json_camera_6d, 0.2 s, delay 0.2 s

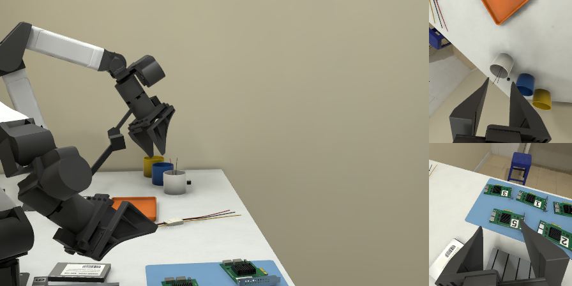R -123 134 1175, 70 56 44, 55 -4 -83, 75. L -150 23 1824, 52 80 30, -68 16 72, 45. Camera 478, 1 -98 -19
{"right": {"position": [-0.123, 0.134, 1.175], "rotation": [0.453, -0.826, 0.335, 0.551, -0.035, -0.834], "gripper": 0.075}, "left": {"position": [-0.150, 0.023, 1.824], "rotation": [-0.526, 0.576, -0.626, -0.676, 0.163, 0.718], "gripper": 0.045}}

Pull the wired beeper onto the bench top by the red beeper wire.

{"right": {"position": [-0.123, 0.134, 1.175], "rotation": [0.453, -0.826, 0.335, 0.551, -0.035, -0.834], "gripper": 0.075}, "left": {"position": [-0.143, 0.030, 1.823], "rotation": [-0.620, 0.676, -0.399, -0.559, -0.023, 0.829], "gripper": 0.045}}
